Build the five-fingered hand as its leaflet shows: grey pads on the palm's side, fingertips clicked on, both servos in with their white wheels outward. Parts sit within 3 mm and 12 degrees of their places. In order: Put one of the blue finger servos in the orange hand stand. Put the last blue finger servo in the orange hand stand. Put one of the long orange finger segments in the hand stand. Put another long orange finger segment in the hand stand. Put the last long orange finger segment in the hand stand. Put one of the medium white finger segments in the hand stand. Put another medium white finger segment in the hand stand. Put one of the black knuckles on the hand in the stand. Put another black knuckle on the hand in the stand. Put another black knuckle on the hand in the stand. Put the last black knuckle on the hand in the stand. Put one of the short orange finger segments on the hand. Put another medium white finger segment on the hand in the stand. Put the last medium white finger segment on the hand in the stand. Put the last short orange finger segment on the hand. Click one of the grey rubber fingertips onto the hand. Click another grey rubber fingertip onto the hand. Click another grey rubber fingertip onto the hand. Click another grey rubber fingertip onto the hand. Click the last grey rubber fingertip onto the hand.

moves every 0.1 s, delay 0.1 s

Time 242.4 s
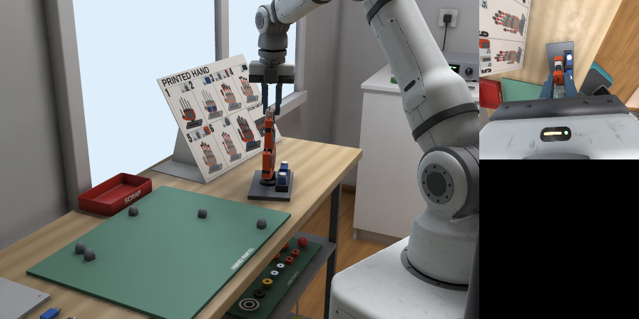C521 R512599599500600500599500488020e553510521

R500509500
R500518500
R499516500
R499508500
hold
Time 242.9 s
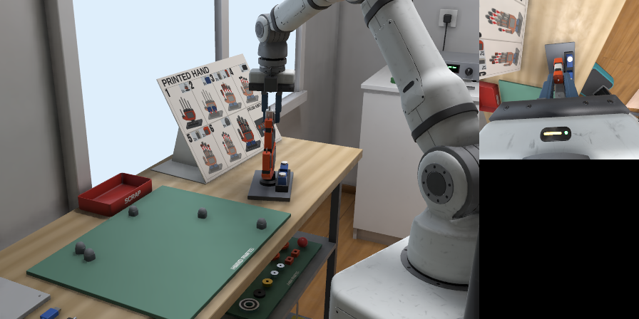C521 R512605599500600500599500488020e552511523

hold
hold
R500501500500500500514
R500501500500500500509
hold
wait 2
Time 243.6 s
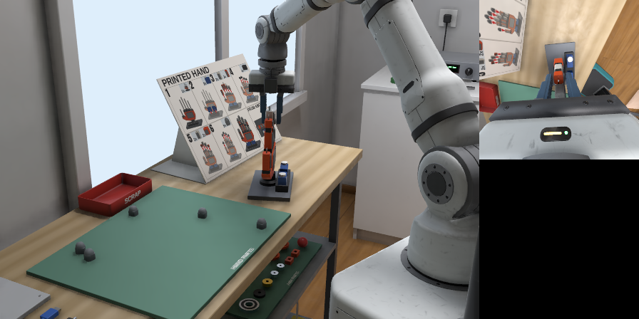C521 R512606599500600500599500488029e552511523

hold
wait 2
R500488499
R500476499
R499470497
R499471494500500500503
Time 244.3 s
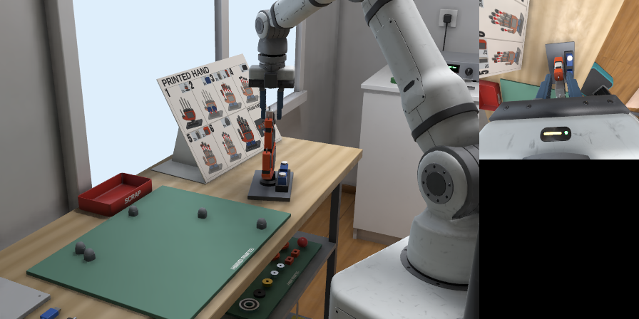C521 R512599599500600500599500488029e553509521

R497472485500501500500
R495474474500503500500
R494483463500506500500
R493494456500510500500
R493508453500514500500
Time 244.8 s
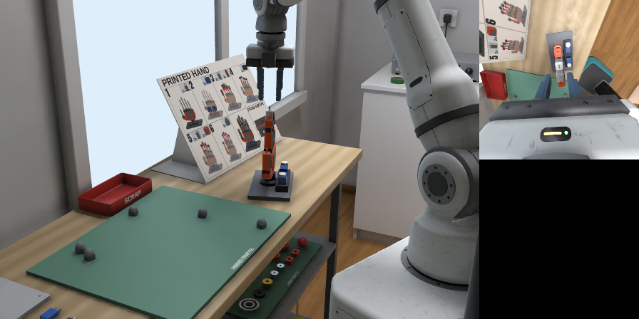C521 R510587586500600500598500481032e556500508

R494519454499516500500
R495528458499515500500
R496533462500514500500
R497536464500513500500
R497538465500511500500
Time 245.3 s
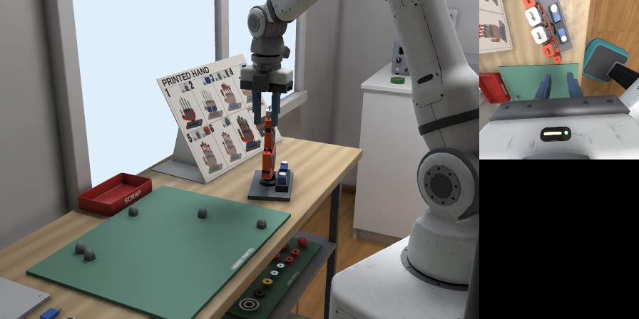C521 R507598565500600500590500457032e557496499

R497539466499509500500
R497538465499508500500
R497537464500507500500
R497536464500507500500
R496535465500506500500
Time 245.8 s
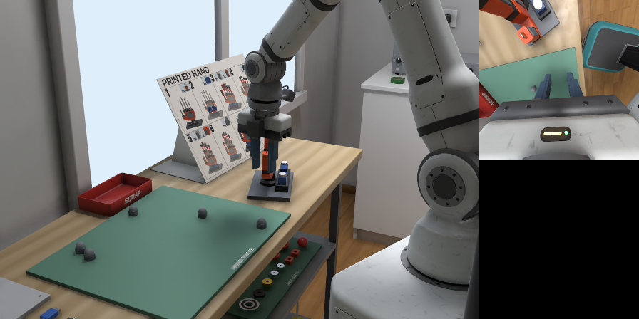C521 R506621544500600500581500441032e551497497

R497532468500504500500
R498525475500502500500
R499517484
R499509492
hold
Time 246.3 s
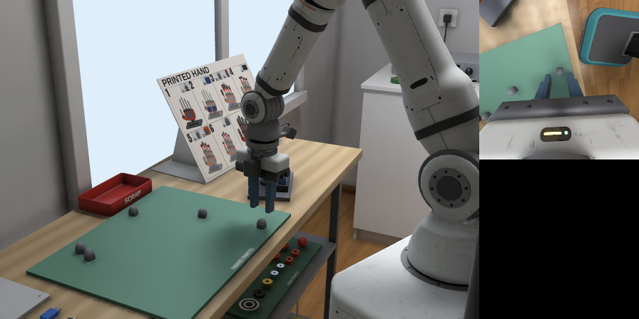C521 R505635531500600500578500437032e544499497

hold
hold
hold
R500507500
R500515501
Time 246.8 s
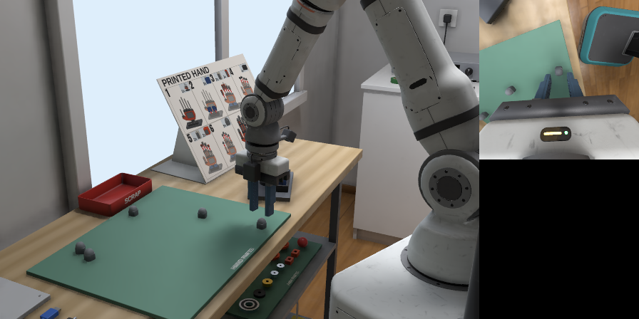C521 R504636530500600500578500437032e544500497

R500518501
R500517500
R500512499
R500506500
R500502500
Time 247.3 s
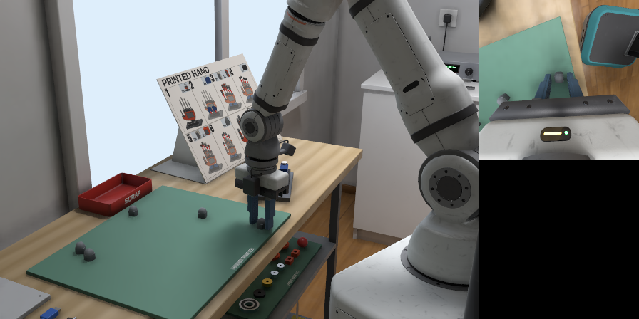C521 R504643531500600500578500437032e539503501

hold
hold
R500500500500500500468
hold
hold
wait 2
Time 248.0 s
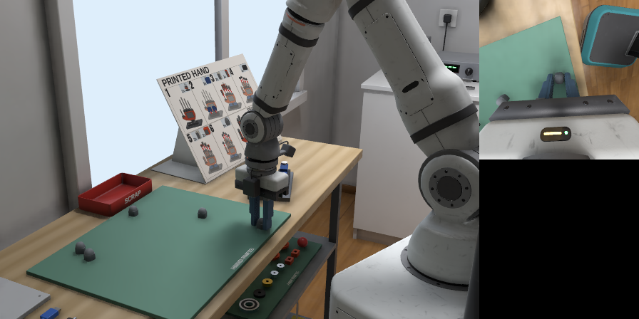C521 R504644531500600500578500437018e539504501

hold
hold
hold
R501488502
R501477505
R502468514500496500500
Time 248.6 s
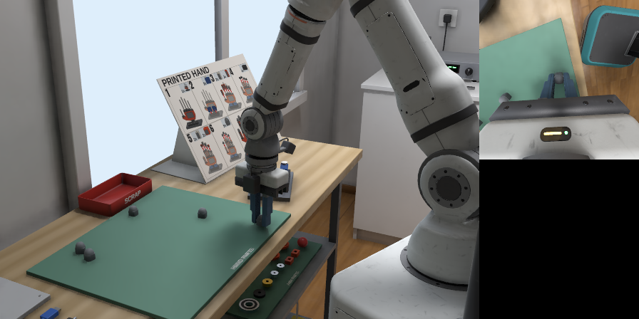C521 R505639532500600500578500437018e542501499

R502466525499491500500
R503466531499486500500
R504468531500484500500
R504470532501483500500
R504472533500483500500
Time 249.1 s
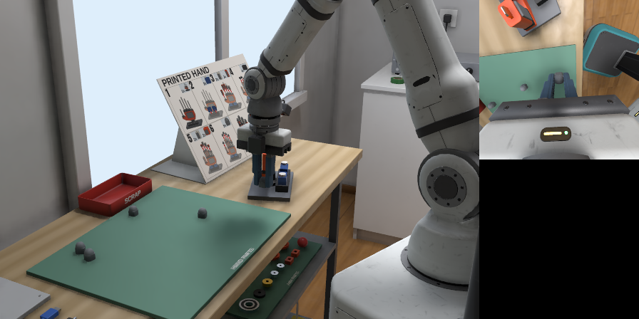C521 R506621547500600500591500458018e551497498

R504473534500483500500
R503474535500483500500
R504477536500485500500
R504482535500488500500
R503493527
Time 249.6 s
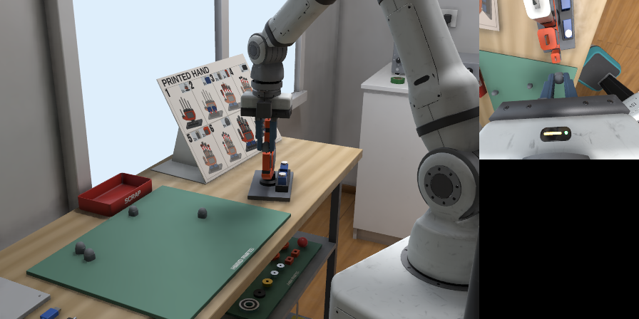C521 R508608566500600499599500486018e554498504

R502503517501498500500
R501505508
hold
hold
hold
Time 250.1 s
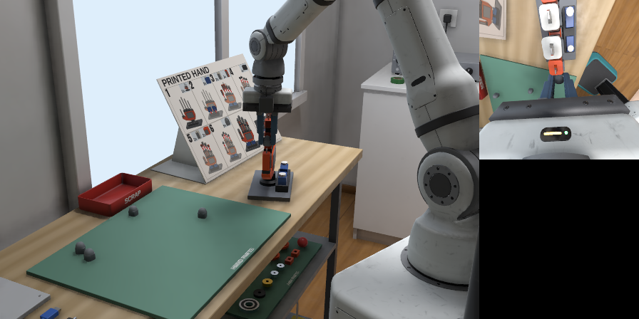C521 R509609570500600500599500487018e553500507

R499502500
R499505500
R499506500
R500506500
R500506500
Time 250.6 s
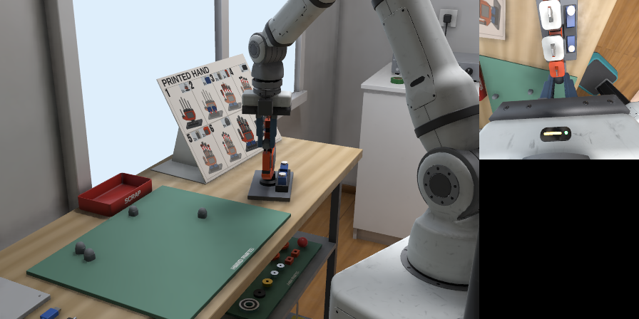C521 R508612570500600500599500487018e553501507

R500505500
R500504500
hold
hold
R500505500
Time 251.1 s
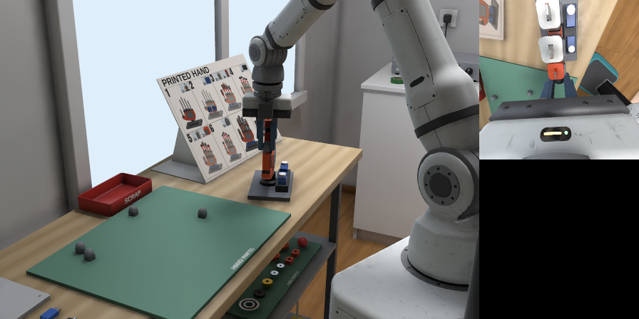C521 R508613570500600500599500487018e552501508

R500508500
R500509500
R500509500
hold
hold
R500502500
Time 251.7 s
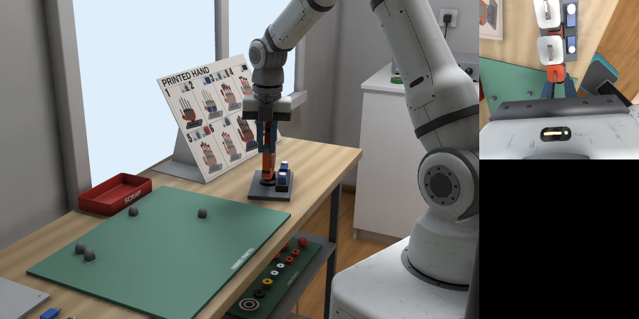C521 R508614570500600500599500487018e552502508

R500499500
R500498500
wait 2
R500498500500500500514
R500498500500500500508
hold
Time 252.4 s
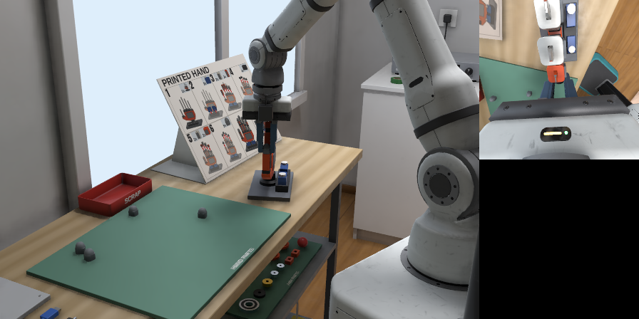C521 R508614570500600500599500487020e552502508

hold
hold
hold
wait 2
R498487499
R492476498500501500506
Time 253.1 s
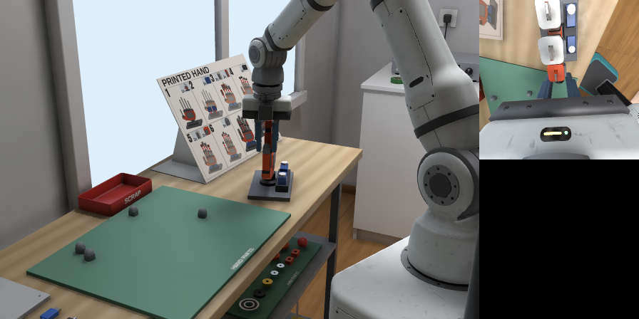C521 R508613570500600500599500487026e552501507

R475478492500507500500
R458489487500515500500
R448500485500527500500
R447507484500538500500
R448511484500542500500
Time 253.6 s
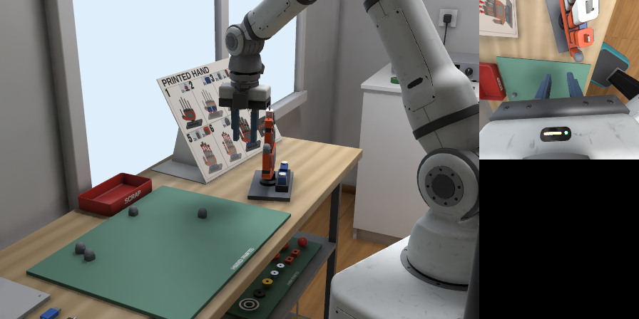C521 R490607565500600500591500458032e543504505

R449514484500543500500
R449516484500544500500
R450518485500544501500
R450519485500543501500
R451520485500543500500
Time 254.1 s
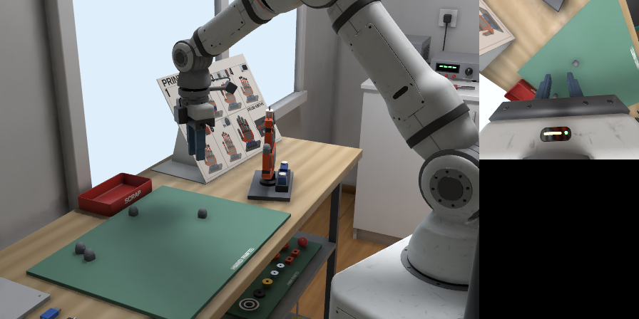C521 R462615556500600500533500406032e526515506

R451522485500544500500
R452525485501542500500
R456527486501535500500
R460527488500527501500
R472524492500515501500
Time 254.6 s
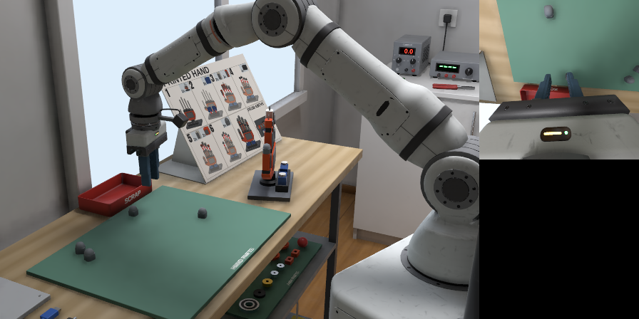C521 R437628548501600500462500407032e509533505

R484519495500505501500
R493510498500501501500
hold
R500500500
hold
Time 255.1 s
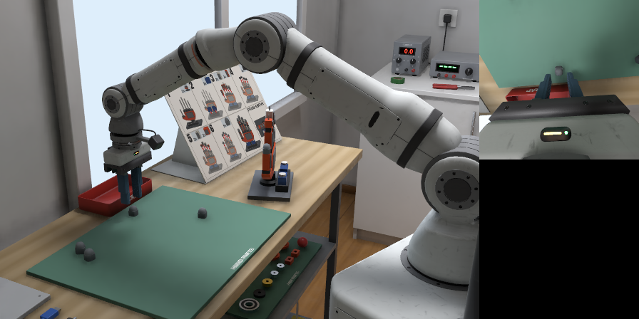C521 R431635546500600500454500411032e506539506

R501501500
R501507500
R501514500
R500518500500499500500
R500517500
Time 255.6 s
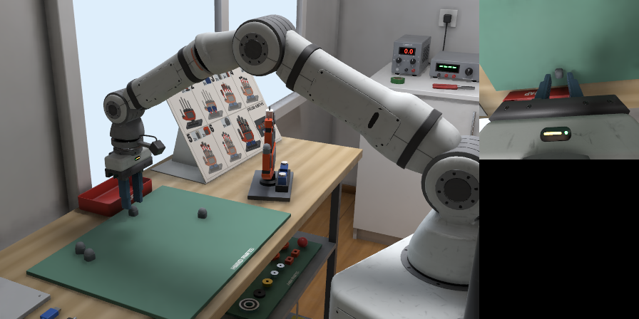C521 R431640546500600500455500411032e505541506

R500512500
R500506500
R500502500
hold
R500500500500500500468
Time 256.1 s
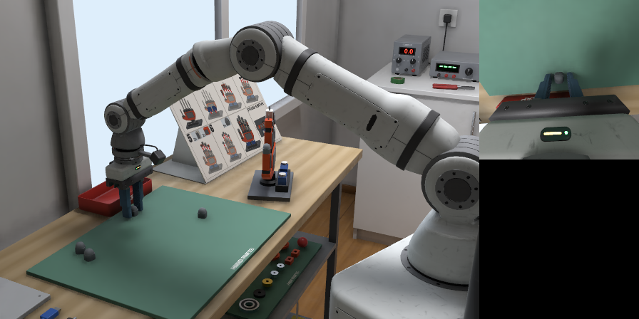C521 R431644546500600500455500411032e504543507

R500499500
hold
hold
hold
hold
hold
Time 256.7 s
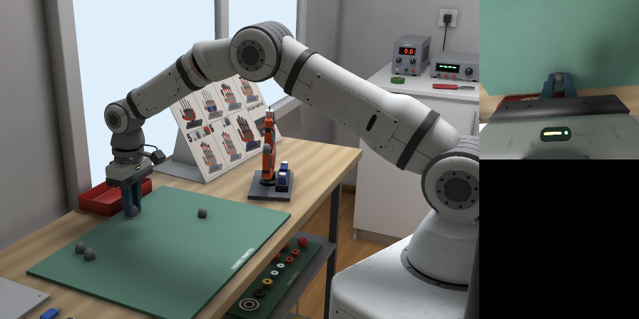C521 R431643546500600500455500411018e504543507

hold
R504488501
R510476504500499500500
R522468509500494500500
R534468514500486500500
R540467517500476500500
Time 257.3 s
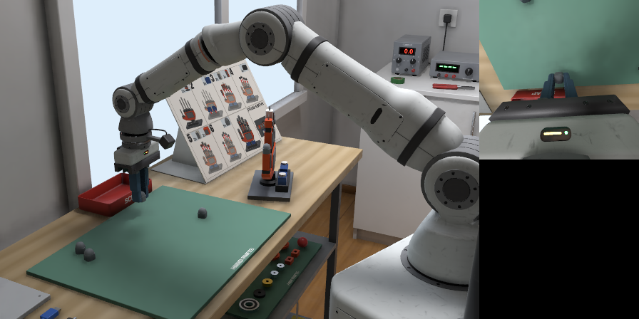C521 R439632550500600500464500407018e511531507

R542467517500468500500
R542469517500464499500
R542470518500463499500
R543471518500462499500
R543471517500462500500
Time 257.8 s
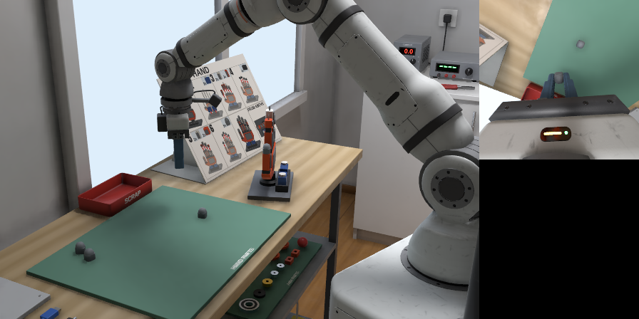C521 R462615559500600500528500404018e528515508

R543471518500463500500
R543472518500463499500
R544473518500462499500
R544473518500462500500
R544474518500463500500
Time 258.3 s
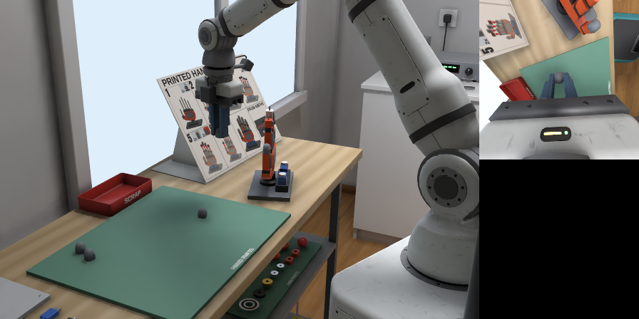C521 R483602568500600500579500439018e540506507

R545475518500465499500
R544478519500471499500
R542482518500479500500
R533492513500489500500
R521500509
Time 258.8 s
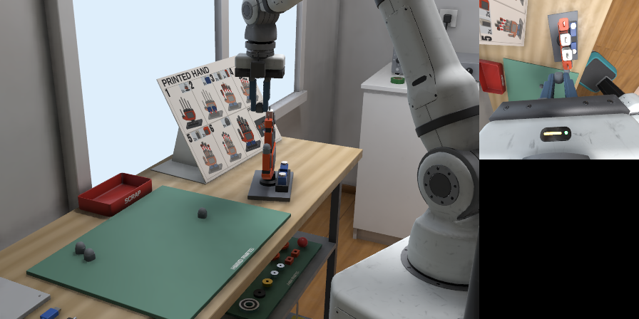C521 R507590579499600500599501487018e555499506

R509503505
hold
hold
R500500499
hold
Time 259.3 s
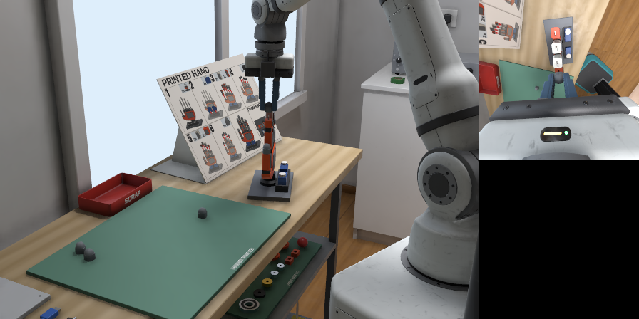C521 R510591580500600500599500487018e556499506

R500503499
R500506499500499500500
R500507499
R500506500
R500506500
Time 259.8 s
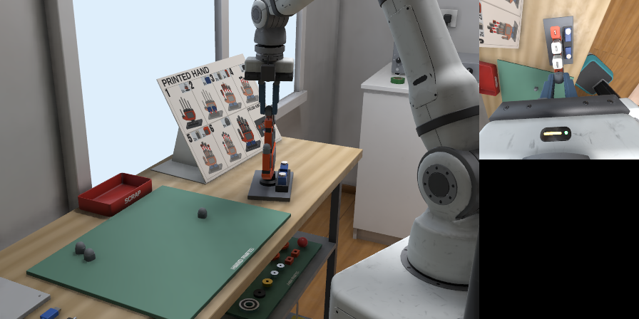C521 R510594580500600500599500488018e556499507

R500505500
R500504499
hold
hold
R500505499
R500508500
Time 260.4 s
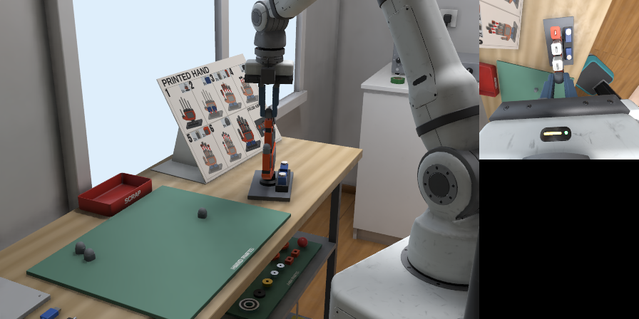C521 R510595580500600501599500488018e555500507

R500509500
R500509500
hold
hold
R500502500
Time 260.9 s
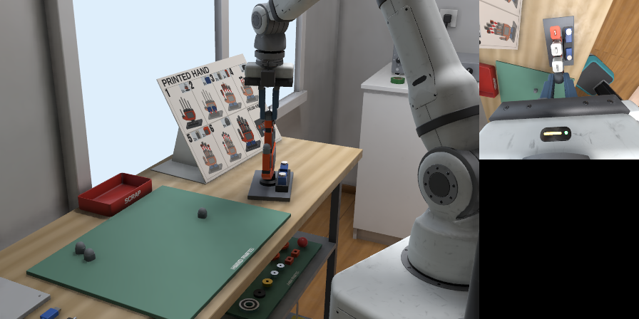C521 R510597580500600501599500488018e555500508

R500499500
hold
R500498500
hold
hold
R500498500500500500514
R500498500500500500508
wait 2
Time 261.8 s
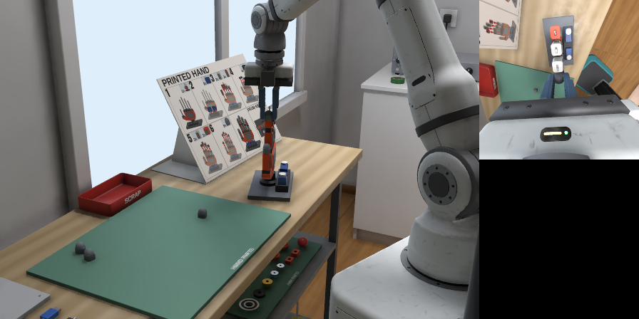C521 R509596580500600500599500488024e555500508

hold
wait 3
R500489499
R498480497500501500500
R486484486500506500500
R473498475500513500506
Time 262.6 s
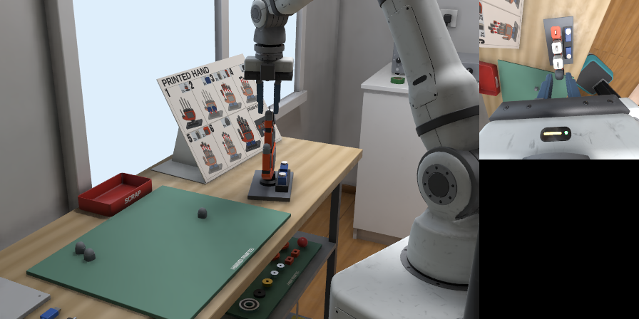C521 R509591579500600500599500486026e555499505

R468511471500524500500
R470520472500534500500
R473525475500539500500
R473528475500540500500
R474529476500540500500
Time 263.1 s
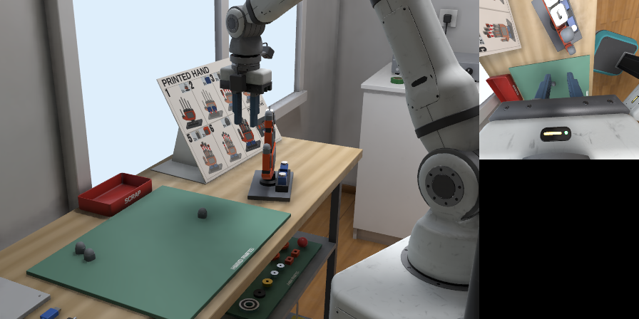C521 R493599564500600500578500437032e548500502

R476530477500540500500
R476531477500540500500
R476532477500539500500
R477533479500539501500
R478534480500539501500
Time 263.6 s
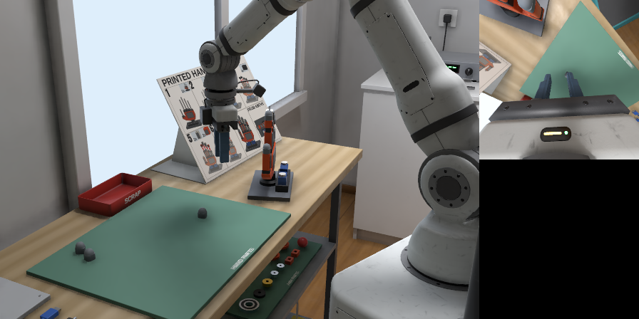C521 R480616551501600500515500401032e537506502

R480535481500533500500
R482534482500524500500
R488528488500513500500
R494520494500505501500
R498510498
